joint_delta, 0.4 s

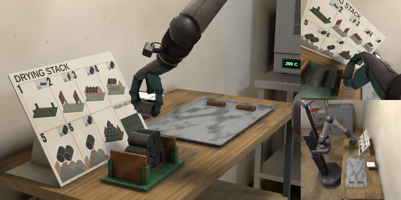R joints -19 29 6 113 103 -24 -76, 525 151 159, 0 0 -100, 98 -20 0, 50, tips 15 13 124, 24 78 125, 7 78 125, -10 43 56, -22 42 51. Torso joints 760. Base. Camera -153 1231 502, 51 -82 -25, -85 -53 -1

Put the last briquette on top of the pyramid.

R462501531508444528490485t501516498i500492499m500491498r500499500l500500500 B500500500
